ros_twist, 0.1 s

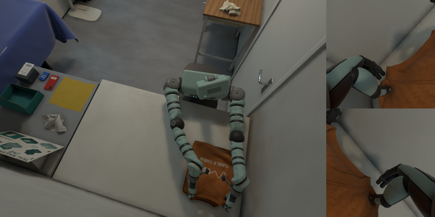R 823 -10 82, 14 -1 -99, 99 -1 14, 27, tips 13 21 104, 18 60 105, 3 60 105. L 851 194 81, 13 -2 -99, -98 14 -13, 26, tips 13 -21 104, 18 -60 105, 3 -60 105. Base. Camera 877 -179 1315, -41 -6 -91, -17 99 1

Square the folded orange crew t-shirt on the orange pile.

right_twist: {linear: {x: 0.015, y: -0.001, z: 0.013}, angular: {x: 0.02, y: -0.07, z: 0.00}}
right_gripper: {position: 0.033}
right_thumb: {thumb_x: 0.000, thumb_y: 0.015, thumb_z: -0.005}
right_index: {index_x: -0.003, index_y: -0.009, index_z: -0.005}
right_middle: {middle_x: 0.000, middle_y: 0.000, middle_z: 0.000}
left_twist: {linear: {x: 0.018, y: -0.004, z: 0.013}, angular: {x: -0.01, y: -0.10, z: 0.00}}
left_gripper: {position: 0.038}
left_thumb: {thumb_x: 0.001, thumb_y: 0.012, thumb_z: 0.002}
left_index: {index_x: 0.000, index_y: 0.000, index_z: 0.000}
left_middle: {middle_x: 0.000, middle_y: 0.000, middle_z: 0.000}
cmd_vel: {linear: {x: 0.000, y: 0.000}, angular: {z: 0.00}}
